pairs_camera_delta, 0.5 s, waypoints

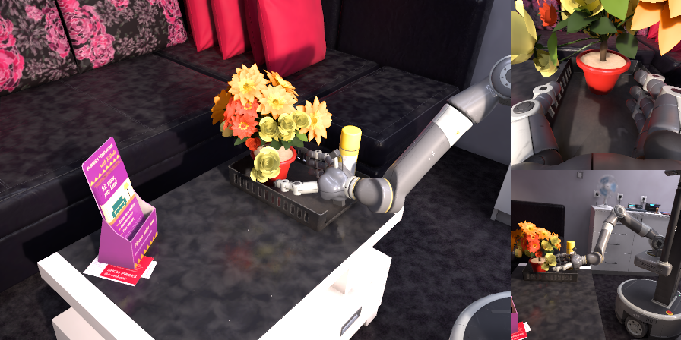R 124 10 1425, -72 -20 66, 68 -38 63, 128, tips 0 -76 176, 30 75 178, 0 74 178, -30 74 178. Camera 1325, 3 -84 -54

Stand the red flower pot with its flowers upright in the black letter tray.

position x=+9 y=+13 z=-85 rotation rx=-1.9 ry=+0.6 rz=-2.3 grip=+1 thumb thumb_x=+0 thumb_y=+0 thumb_z=+0 index index_x=+0 index_y=+0 index_z=+0 middle middle_x=+0 middle_y=+0 middle_z=+0 ring ring_x=+0 ring_y=+0 ring_z=+0
